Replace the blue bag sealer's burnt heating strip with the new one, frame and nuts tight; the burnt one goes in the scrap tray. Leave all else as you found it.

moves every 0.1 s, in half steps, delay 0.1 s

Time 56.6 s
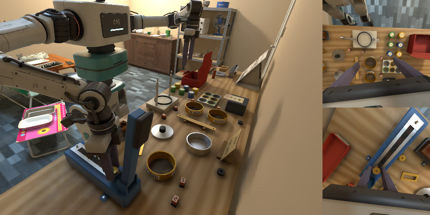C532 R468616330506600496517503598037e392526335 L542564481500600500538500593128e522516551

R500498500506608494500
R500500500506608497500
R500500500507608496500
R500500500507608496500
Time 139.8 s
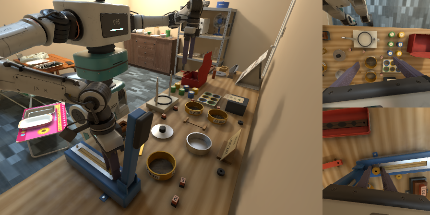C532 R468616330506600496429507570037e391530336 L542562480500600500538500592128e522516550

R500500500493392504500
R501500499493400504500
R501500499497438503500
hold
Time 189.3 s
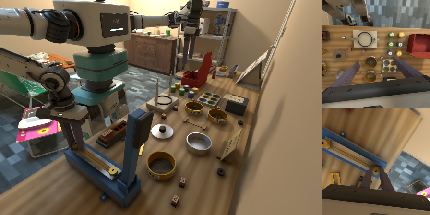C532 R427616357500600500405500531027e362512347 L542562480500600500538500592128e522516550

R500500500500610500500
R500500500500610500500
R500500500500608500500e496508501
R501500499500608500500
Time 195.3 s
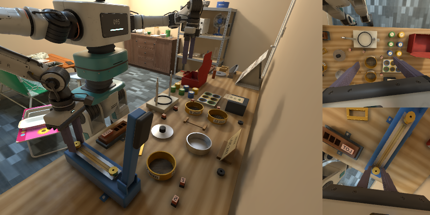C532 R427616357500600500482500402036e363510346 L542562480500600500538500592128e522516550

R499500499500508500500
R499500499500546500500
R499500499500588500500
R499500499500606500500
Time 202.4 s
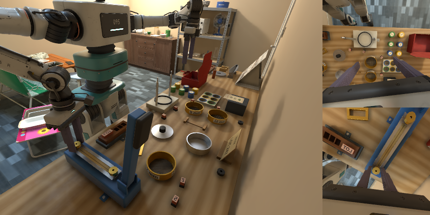C532 R427616357500600500483500402036e363510346 L542562480500600500538500592128e522516550

R499500499500508500500
R499500499500548500500
R499500499500588500500
R500500500500606500500e491506503
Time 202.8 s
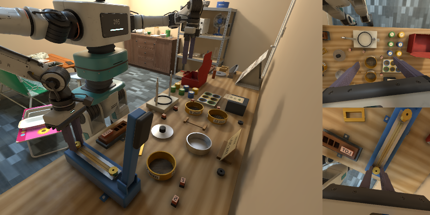C532 R427616357500600500467500405027e363510346 L542562480500600500538500592128e522516550

R500500500500610500500
R500500500500608500500
R500500500500608500500
R500500500500610500500
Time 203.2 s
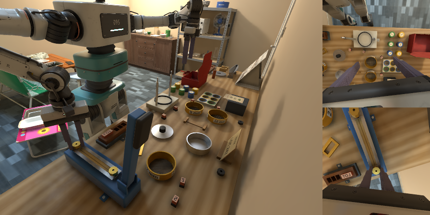C532 R427616357500600500409500459027e362511347 L542562480500600500538500592128e522516550

R500500500500610500500
R500500500500608500500e496508501
R500500500500608500500
R500500500500610500500
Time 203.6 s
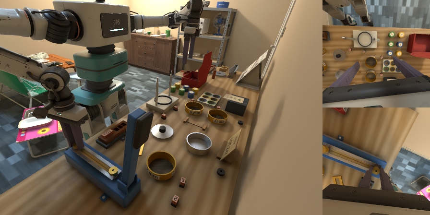C532 R427616357500600500409500541027e362512347 L542562480500600500538500592128e522516550

R500500500500610500500
R500500500500608500500
R500500500500608500500
R500500500500610500500e496508501
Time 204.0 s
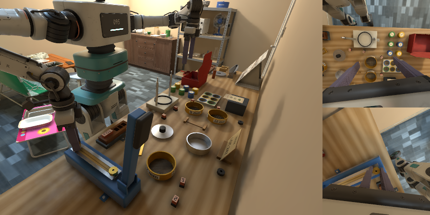C532 R427616357501600500469500595027e361512347 L542563480500600500538500592128e522516550

R500498500501610501500
R500498500501608501500
R501498499500608500500
R501498499499610499500
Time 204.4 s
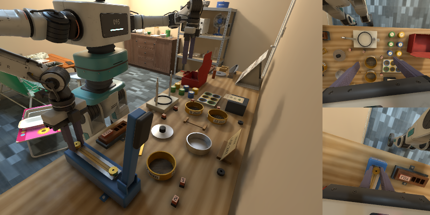C532 R427616357500600500550500587027e361513347 L542562480500600500538500592128e522516550

R500498500500610500500e494508503
R500498500500608500500
R500498500500608500500
R499498499500610500500
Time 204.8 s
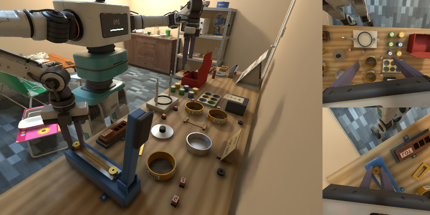C532 R427616357500600500598500521027e361515347 L542562480500600500538500592128e522516550

R499498499500610500500
R500498500500610500500
R500498500500602500500e494508503
R500498500500562500500
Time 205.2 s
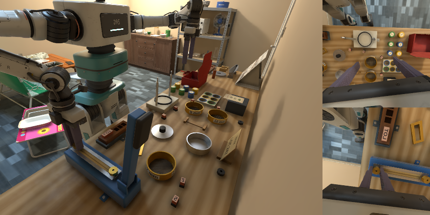C532 R427616357500600500581500441027e361514347 L542562480500600500538500592128e522516550

R500498500500520500500
hold
R499498499500500500500
R499498499500500500510
hold
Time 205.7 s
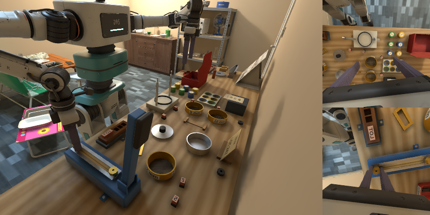C532 R427616357500600500561500421027e360515348 L542562480500600500538500592128e522516550

hold
hold
hold
R501500501
R501500501500492500500
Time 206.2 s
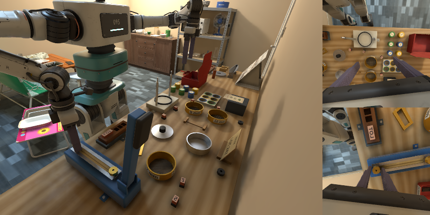C532 R427616357500600500561500421037e360515348 L542562480500600500538500592128e522516550

R500500500500456500500
R500500500500418500500
R500500500500402500500
R500500500500398500500
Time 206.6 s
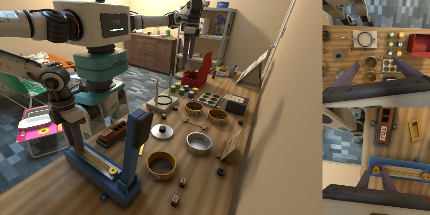C532 R427616357500600500588500453037e360515347 L542562480500600500538500592128e522516550

R500500500500398500500
R500500500500398500500e500502500
R500500500500398500500
R500500500500398500500
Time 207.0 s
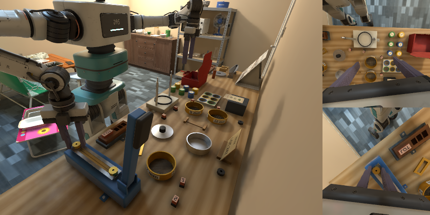C532 R427616357500600500596500530037e361514347 L542562480500600500538500592128e522516550

R500500500500398500500
R500500500500398500500
R500500500500398500500e501500499
R500500500500398500500
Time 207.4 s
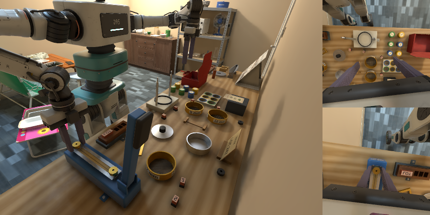C532 R427616357500600500547500588037e361513347 L542562480500600500538500592128e522516550

R500500500500398500500
R500500500500398500500
R500500500500398500500e500502500
R500500500499398499500
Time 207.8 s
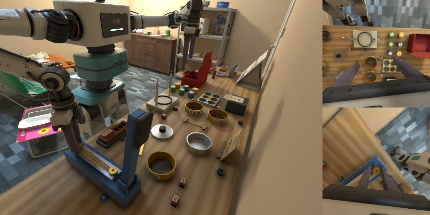C532 R427616357500600500470500596037e362512347 L542562480500600500538500592128e522516550

R500500500499398499500
R500500500500398500500
R500500500500398500500
R500500500500406500500
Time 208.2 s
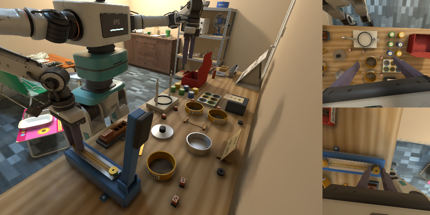C532 R427616357500600500411500547037e362512347 L542562480500600500538500592128e522516550

R500500500500442500500
R500500500500480500500
hold
hold
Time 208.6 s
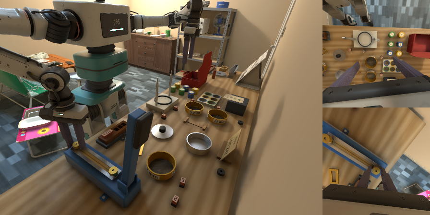C532 R427616357500600500401500512037e362511346 L542562480500600500538500592128e522516550

R500500500500500500479
hold
hold
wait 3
R500500500500524500500e496506501
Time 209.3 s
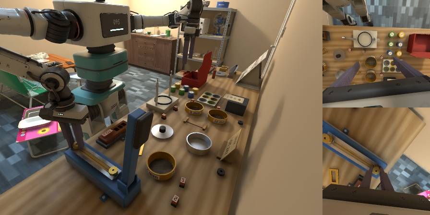C532 R427616357500600500401500512026e362511346 L542562480500600500538500592128e522516550

R500500500500562500500
R500500500500588500500
R500500500500596500500
R500500500500596500500
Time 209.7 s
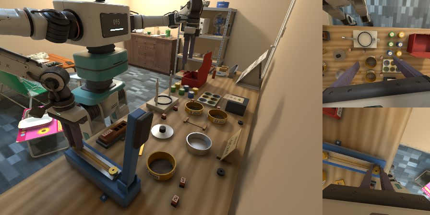C532 R427616357500600500414500550026e362512347 L542562480500600500538500592128e522516550

R500500500500596500500e496508501
R500500500500596500500
R501500499500596500500
R501500499500598500500
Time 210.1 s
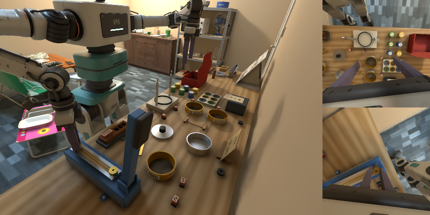C532 R427616357500600500470500595026e361513347 L542562480500600500538500592128e522516550

R501500499500598500500
R501500499500596500500
R501500499500596500500e496508501
R501500499500596500500
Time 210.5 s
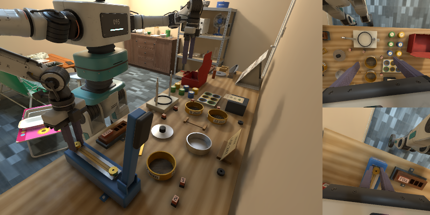C532 R427616357500600500543500590026e361513347 L542562480500600500538500592128e522516550

R501500499500596500500
R500500497500598500500
R500500497500598500500
R500500497500590500500
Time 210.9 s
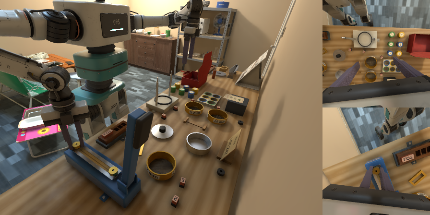C532 R427616357500600500593500537026e361514347 L542562480500600500538500592128e522516550

R500498497500578500500
R500498497500568500500e496506501
R500498497500560500500
R500498497500550500500
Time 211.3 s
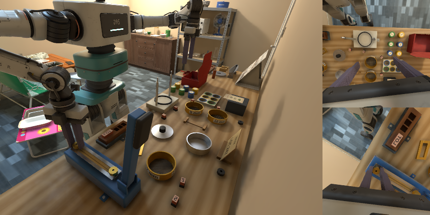C532 R427616357500600500598500479026e361515347 L542562480500600500538500592128e522516550

R499498499500542500500
R500498500500530500500
hold
R500500500500506500500
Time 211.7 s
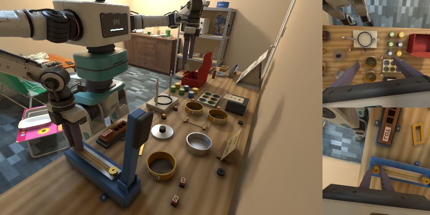C532 R427616357500600500587500451028e360515347 L542562480500600500538500592128e522516550

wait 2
R500500500500502500540
R500500500500502500540
R500500500500502500540
R500500500500502500540
R500500500500502500540
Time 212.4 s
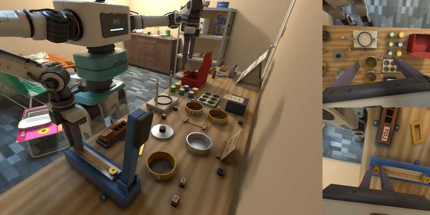C532 R427616357500600500587500450028e360515347 L542562480500600500538500592128e522516550

R500500500500502500540
R500500500500500500523
R500500500500500500500
hold
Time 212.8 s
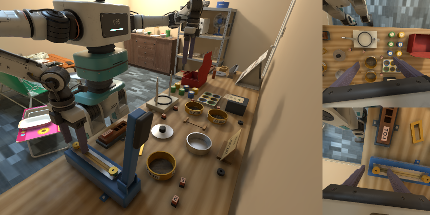C532 R427616357500600500586500449091e360515347 L542562480500600500538500592128e522516550

hold
R501488501
R501466501
R507442507
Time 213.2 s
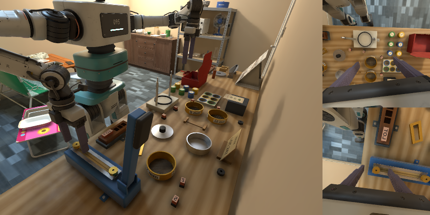C532 R427614357500600500586500449090e360515348 L542562480500600500538500592128e522516550

R513424516
R518416518e493508504
R521416521e500514497
R521422521
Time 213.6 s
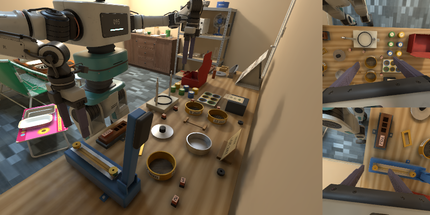C532 R430597360500600500586500449090e357514350 L542562480500600500538500592128e522516550

R517436517
R513452513
R510466510
R506478506
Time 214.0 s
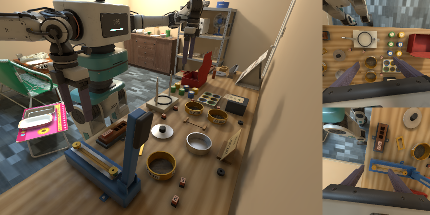C532 R433584364500600500586500449090e359516348 L542562480500600500538500592128e522516550

hold
hold
hold
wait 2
R501500501
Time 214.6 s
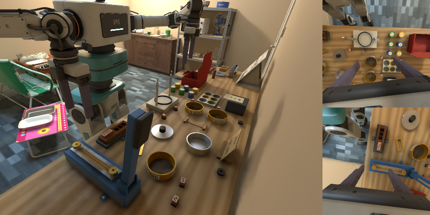C532 R434582364500600500586500449090e361516347 L542562480500600500538500592128e522516550

hold
hold
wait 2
R501500499
hold
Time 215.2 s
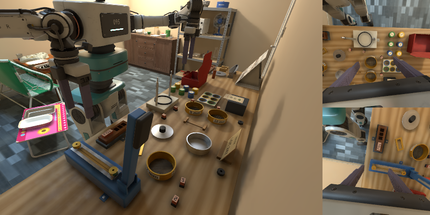C532 R434582364500600500586500449090e361517347 L542562480500600500538500592128e522516550

hold
hold
hold
hold
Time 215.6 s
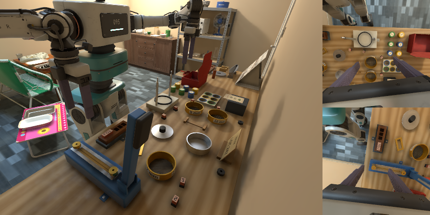C532 R434582364500600500586500449090e361517347 L542562480500600500538500592128e522516550

hold
hold
hold
hold
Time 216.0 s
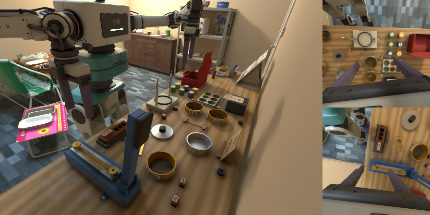C532 R434582364500600500586500449090e361517347 L542562480500600500538500592128e522516550

done
